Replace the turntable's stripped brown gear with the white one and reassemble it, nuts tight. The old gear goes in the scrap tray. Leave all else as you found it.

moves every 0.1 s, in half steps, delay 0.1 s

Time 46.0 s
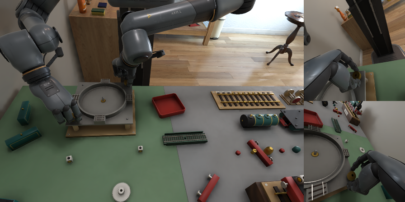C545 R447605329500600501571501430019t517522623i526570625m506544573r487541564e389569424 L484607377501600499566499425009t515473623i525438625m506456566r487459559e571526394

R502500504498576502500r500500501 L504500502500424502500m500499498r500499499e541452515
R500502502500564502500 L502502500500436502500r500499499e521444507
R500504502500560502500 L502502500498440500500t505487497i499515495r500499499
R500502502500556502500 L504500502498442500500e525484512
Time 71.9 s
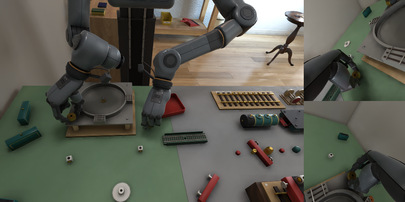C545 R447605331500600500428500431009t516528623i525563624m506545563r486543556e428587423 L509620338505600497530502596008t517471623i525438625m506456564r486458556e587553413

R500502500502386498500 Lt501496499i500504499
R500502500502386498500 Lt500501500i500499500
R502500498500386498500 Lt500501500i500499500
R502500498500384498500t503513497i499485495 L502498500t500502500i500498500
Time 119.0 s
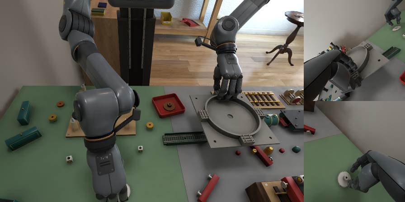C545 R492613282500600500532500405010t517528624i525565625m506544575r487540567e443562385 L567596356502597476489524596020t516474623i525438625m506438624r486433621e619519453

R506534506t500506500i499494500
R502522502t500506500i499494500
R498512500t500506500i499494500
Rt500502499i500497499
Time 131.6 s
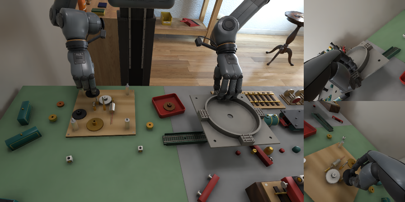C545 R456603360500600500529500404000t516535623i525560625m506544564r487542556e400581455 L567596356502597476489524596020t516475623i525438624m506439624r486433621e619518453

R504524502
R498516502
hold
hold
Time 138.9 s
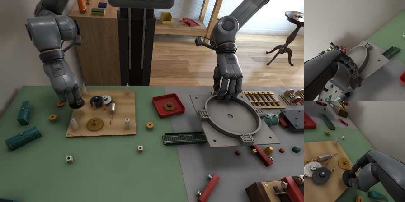C545 R446603346500600500555500416002t516532623i524557625m506544566r487541558e391575443 L567596356503597476489524596020t516475623i525438624m506439624r486433621e619518453

R552502528500484500500
R546504525500484500500
R531506518500486498500t504510498m500501499r500501499e506506498
R515508509502490498500e506506502
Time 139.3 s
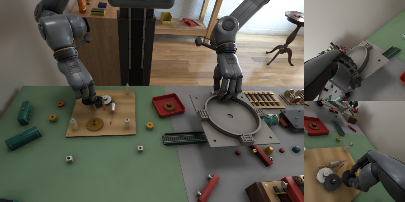C545 R455604351500600499564500423002t516532623i524557625m506544564r487542557e392575442 L567596356502597476489524596020t516475623i525438624m506439624r486433621e619518453

R504510504e504502502
R500506500500500500500
hold
hold
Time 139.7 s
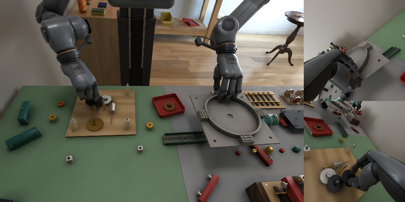C545 R457605352500600500566500425002t517532624i524557625m506545563r486542556e392576442 L567596356503597476489524596020t516475623i525438624m506439624r486433621e619518453

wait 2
R500502500
R500506500498500498500
R502510500
R500510502
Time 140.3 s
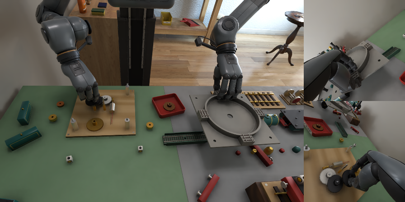C545 R457606351501600499566499425002t517532624i524557625m506545563r486542556e393576443 L567596356502597476489524596020t516475623i525438624m506439624r486433621e619518453

R500510502
R500512500
R500512500
R498510502
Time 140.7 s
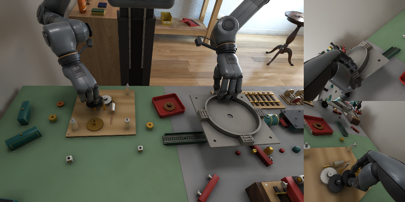C545 R457609351501600499566499425002t517532624i524557625m506545563r486542556e393577444 L567596356503597476489524596020t516475623i525438624m506439624r486433621e619518453

R498510502
R500512500
R500512500
R500510500
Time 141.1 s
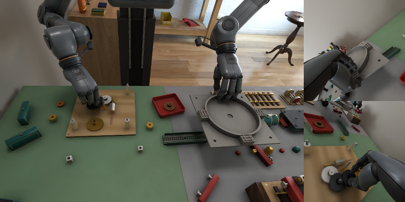C545 R457611352501600499566499425002t517532624i524557625m506545563r486542556e393577444 L567596356503597476489524596020t516475623i525438624m506439624r486433621e619518453

hold
hold
hold
Rt501507498i499493497
Rt501502499i500498499
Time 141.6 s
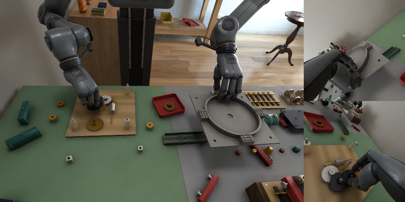C545 R457612351501600499566498425002t517532624i524557625m506545563r486542556e393577445 L567596356503597476489524596020t516475623i525438624m506439624r486433621e619518453

Rt500499500i500501500
Rt500499500i500502500
Rt500498500i500502500
Rt500497500i500503500
Rt501494500i501507500m500500502r500499502
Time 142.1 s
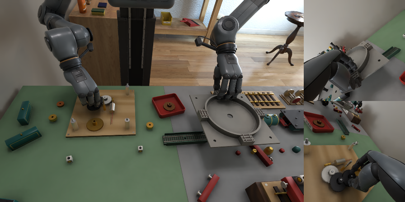C545 R457612351501600499566498425005t516530624i525559625m506545563r486542556e393577445 L567596356502597476489524596020t516475623i525438624m506439624r486433621e619518453

Ri501508500m500500506r500499505
Rt501495500i501508500m500498507r500498508
Rt500497500m500499507
Rt499500500m500500507r500499506
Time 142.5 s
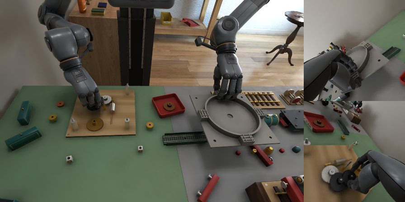C545 R457612351501600499566499425013t517525623i525566624m506544568r487541561e393577445 L567596356502597476489524596020t516475623i525438624m506439624r486433621e619518453

R498498500t500506499i500496499m500501504r500500503
R500494500t500510498i499491498m500501499r500500499
R500486502t501513498i499489498m500500497r500500497
R500478500m500500497
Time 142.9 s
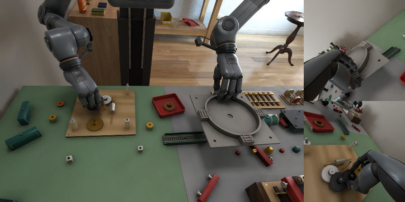C545 R457612352501600499566499425014t517525623i525568625m506544574r487540566e393577445 L567596356503597476489524596020t516475623i525438624m506439624r486433621e619518453

R500468500m500500497r500500497 Lt506462485i498524489r500506499
R502462496500502500500i499489497m500500497r500500497
R505466484500510500500t501510497i499490497m500500497
R508476467500520502500t501508498i499492498m500500497r500500497
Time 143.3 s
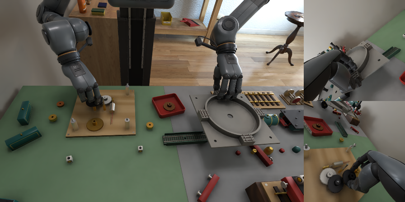C545 R457606351501600499566498425014t516526624i525568625m506544569r487540562e393576443 L567596356503597476489524596020t517475623i525438625m506439624r486433622e619518453

R514490445500532502500t501506499i499494499m500500497r500501498 Lr500507498
R517500431502540500500
R516510441500536500500t502507498i500493498r500502499
R511518459500526502500t501506499i499494498r500501500
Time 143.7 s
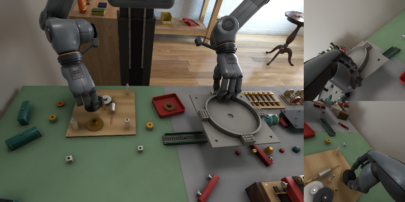C545 R460603341501600500548500412014t516526624i525568626m506544566r487541559e400580434 L567596356503597476489524596020t517475623i525438625m506439624r486434622e619518453

R505528482t501505499i499495499m500500501r500500501
R500532496t501506499i499494499m500500502
R498530504t501510498i499491498m500500501 Lt504461484r500506498
R500520502t501509498m500501499r500501499
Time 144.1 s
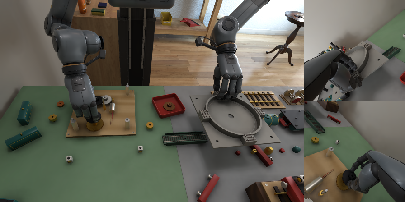C545 R461608335500600501537501407014t516526624i525568625m506544567r487541559e405582431 L567596356502597476489524596020t517475623i525438625m506439624r486434622e619518453

R500510500498500500500t501507499i499493498
Rt501506499i499495498m500500499
Rt501505499m500499501r500499501
Rt501504499i500497499m500499503r500499502
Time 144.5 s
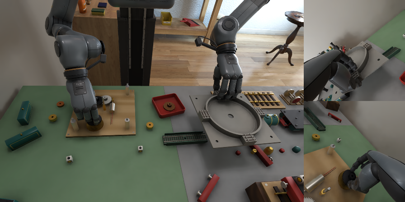C545 R461611335500600500538500407014t516525624i525567625m506545566r487542559e405582432 L567596356502597476489524596020t517475623i525438625m506439624r486434622e619518453

Rt501507499i499494499
Rt502511498i499490498m500501500
Rt502512497i499489497m500500498r500501498
Rm500500497 Lt503461484r500506498
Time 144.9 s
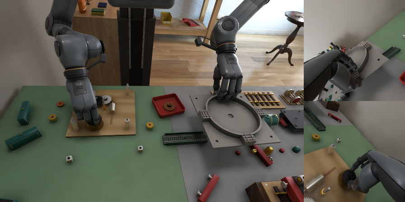C545 R461611335500600500538500407014t516526624i525568625m506544568r487541560e405582432 L567596356502597476489524596020t517475623i525438625m506439624r486434622e619518453

R498496502t501508498i499492498m500500497r500501497
R498484500t501506498i499494498m500501499r500500499
R500468500
R502450500t501507498i499493498m500500501r500500501
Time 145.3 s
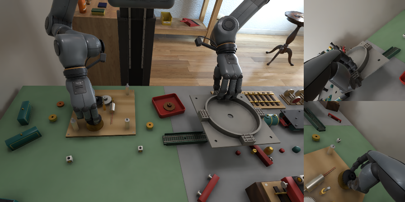C545 R461610335500600500538500407014t516526624i525568625m506544565r487542558e405582432 L567596356502597476489524596020t517475623i525438625m506439624r486434622e619518453

R498442500t501511498i499490497
R486458495t502512498i499489497m500500499r500500499
R473482490
R467498486m500500498
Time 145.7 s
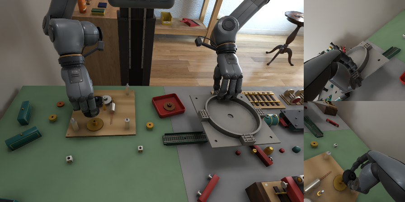C545 R460600335500600499538500407014t516526624i525568625m506545566r487542558e404581428 L567596356502597476489524596020t517475623i525438625m506439624r486434622e619518453

R467502488
R481502493m500500499r500501499
hold
hold
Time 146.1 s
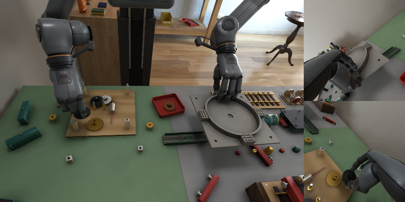C545 R454600332500600500538500407014t516526624i525568625m506545564r486542557e401580428 L567596356503597476489524596020t517475623i525438625m506439624r486434622e619518453

hold
hold
R513504507
R527508512
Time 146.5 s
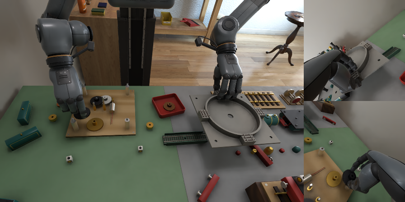C545 R454600332500600500538500407014t516526624i525568625m506545563r486543556e401580428 L567596356502597476489524596020t517475623i525438625m506439624r486434622e619518453

R531512516
R531518514
R519532509
R504544504
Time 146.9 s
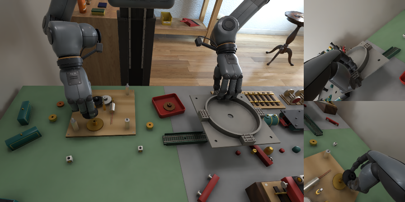C545 R461603335500600499538500407014t516526624i525568625m506545563r486543556e404581429 L567596356502597476489524596020t517475623i525438625m506439624r486434622e619518453

R498542502
R498532502
hold
R500504500
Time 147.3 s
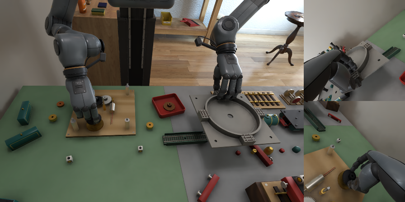C545 R461611335500600500538500407014t516526624i525568625m506545563r486543556e405582432 L567596356503597476489524596020t517475623i525438625m506439624r486434622e619518453

hold
hold
hold
hold
R500490502
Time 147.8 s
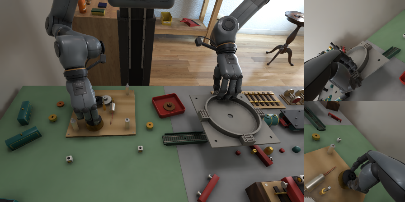C545 R461612335500600500538500407014t516526624i525568625m506545563r486543556e405582432 L567596356503597476489524596020t517475623i525438625m506439624r486434622e619518453

R500480500
R500468500
R498462502
R495468516500492500500
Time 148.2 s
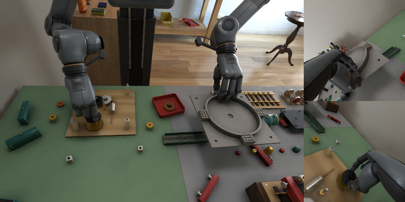C545 R461607335500600500538500407014t516526624i525568625m506545563r486543556e405582431 L567596356502597476489524596020t517475623i525438625m506439624r486434622e619518453

R492480533502482500500
R486494555502468500500
R481502572500458498500
R483506565500462498500 Lt503462484r500507498
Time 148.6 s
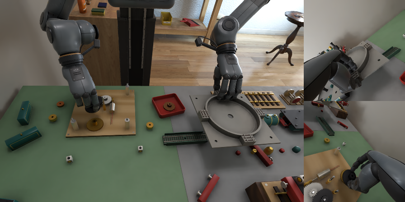C545 R459604344500600500553500415014t516526624i525568625m506545563r486543556e399580434 L567596356502597476489524596020t517475623i525438625m506439624r486434622e619518453

R489506547500472500500
R496508522
R498510506502496500500
R500508500
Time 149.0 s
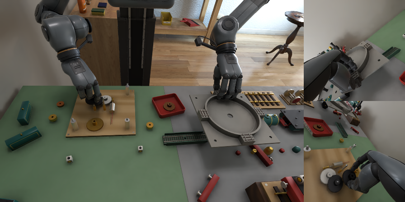C545 R457605352500600499567500425014t516526624i525568625m506545563r486543556e392576443 L567596356502597476489524596020t516475623i525438624m506439624r486434622e619518453

hold
hold
hold
hold
hold
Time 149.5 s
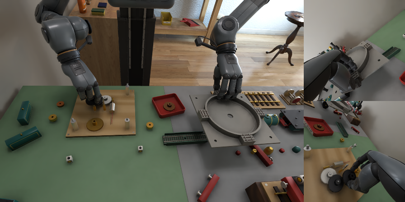C545 R457606352500600500567500426014t516526624i525568625m506545563r486543556e392576442 L567596356503597476489524596020t516475623i525438624m506439624r486434622e619518453

R500502500
R500506500
R500510500
R500512500
R498512500
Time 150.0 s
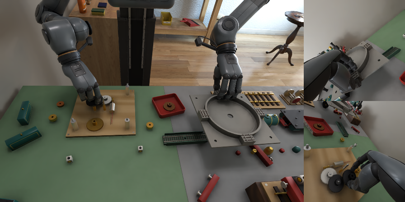C545 R457607352500600500567500426014t516526624i525568625m506545563r486543556e392576443 L567596356503597476489524596020t516475623i525438624m506439624r486434622e619518453

R498510500
R500510502
R500510502
R500512502
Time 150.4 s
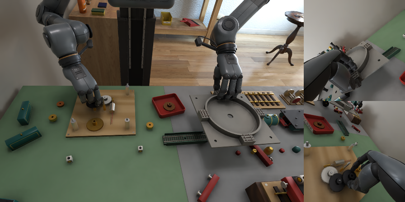C545 R457609352500600500567500425014t516526624i525568625m506545563r486543556e393576443 L567596356502597476489524596020t516475623i525438624m506439624r486434622e619518453

R500512502
R500512502
R500508502
hold
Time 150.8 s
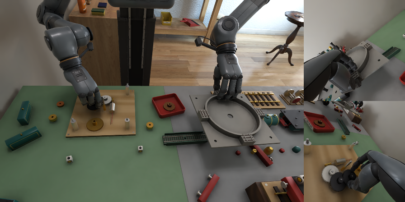C545 R457612352500600500567500425014t516526624i525568625m506545563r486543556e393576444 L567596356503597476489524596020t516475623i525438624m506439624r486434622e619518453

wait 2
Rt502507498i500493498m500500503r500499503
Rt501499500i500500499m500498507r500497506
Rt501494500i500505500m500500508r500497510
Rt501493500m500500506r500498507
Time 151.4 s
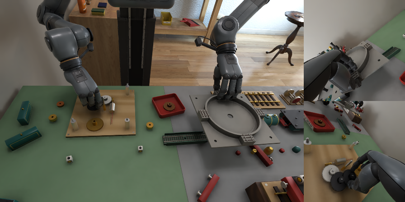C545 R457612352500600500567500425014t516526624i525568625m506544566r487542559e393577444 L567596356503597476489524596020t516475623i525438624m506439624r486434622e619518453

Rt501493500i501505501m500501505r500500505
Ri500502500
Rt500499500
Rt500501500m500500501
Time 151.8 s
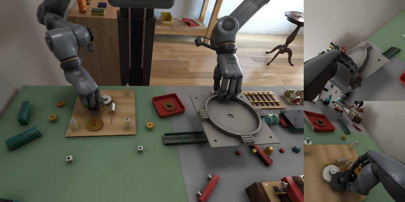C545 R457613352500600500567500426024t517518624i526573625m506544574r487540567e393577444 L567596356502597476489524596020t516475623i525438624m506439624r486434622e619518453

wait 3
R498498500
R498496500
R500494500
R500488500
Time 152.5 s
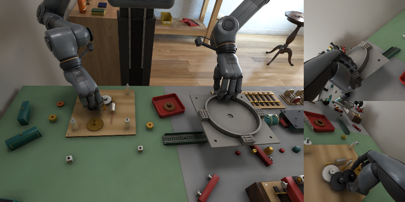C545 R457612352500600500567500425023t517519624i526573625m506544575r487540567e393576444 L567596356503597476489524596020t516475623i525438624m506439624r486434622e619518453

R500480500
R500470500
R502462498500502500500t500503500i500497500
R505464484500510500500t500505500i500496500
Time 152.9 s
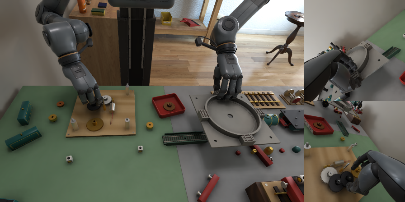C545 R457607352500600500567500425023t517520624i526573625m506544575r487540567e392576443 L567596356503597476489524596020t516475623i525438624m506439624r486434622e619518453

R508476465500520500500i500496500
R514490443500534500500t500504500i500496500
R517500431500542500500t500501500i500498500
R518510441500536500500t500503499i500497499m500500499r500500499
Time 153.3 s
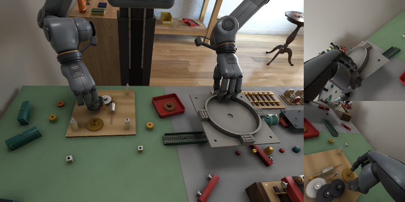C545 R459603343500600500551500414015t517525624i525568625m506544575r487540567e396578436 L567596356503597476489524596020t516475623i525438624m506439624r486434622e619518453

R511518459498524500500t500502500i500498500m500499500r500500499
R505528482498512500500t500502500i500498500
R500534496t500505499i500495499m500500498r500500498
R498532502t499500500i500499500m500501500r500500501
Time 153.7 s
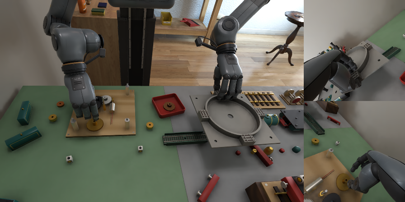C545 R462607335501600500537500407011t517527623i525566625m506543575r487540566e404581430 L567596356502597476489524596020t516475623i525438624m506439624r486434622e619518453

R498522502t500502500i500499500r500500501
Rt500505499i500496499m500500499r500500499
Rt500499501i500501501m500500501r500500501
Rr500500501
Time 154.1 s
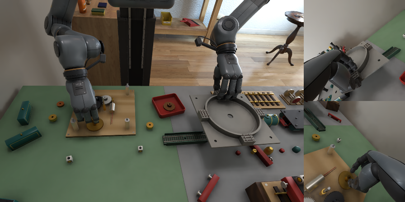C545 R461611335501600500538500407006t517531623i525562624m506544574r487540566e404582432 L567596356502597476489524596020t516475623i525438624m506439624r486434622e619518453

Ri500504501r500500501
Rt500498500
R500500500
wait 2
R498516500
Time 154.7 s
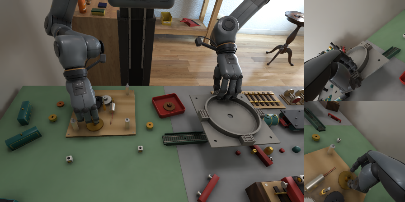C545 R461611335501600500537500407012t517527624i525566625m506544575r487540567e404582432 L567596356502597476489524596020t516475623i525438624m506439624r486434622e619518453

R498530500500500502500t500504500i500498500
R498530500t500506500i500495500 Li498523489m500512494r500507498
R498522500
R498512502t500505500i500495500
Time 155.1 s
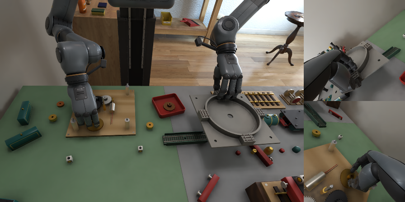C545 R461617335500600500537500407006t517531624i525563625m506544575r487540567e405582432 L567596356502597476489524596020t516475623i525438624m506439624r486434622e619518453

R500504502t500499500i500495500
Rt500499500i500497500
Rt501504499i500496499m500500499
Rt501510497i500495497m500500497r500500497
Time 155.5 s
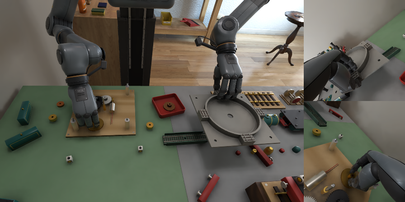C545 R461617335500600500538500407004t517531624i525559625m506544575r487540567e405583433 L567596356503597476489524596020t516475623i525438624m506439624r486434622e619518453

R498500500t501513496i499492496
R498488500m500500497r500500497
R500472500t502510497i499491497m500500497r500500497
R502452500m500500497r500500497
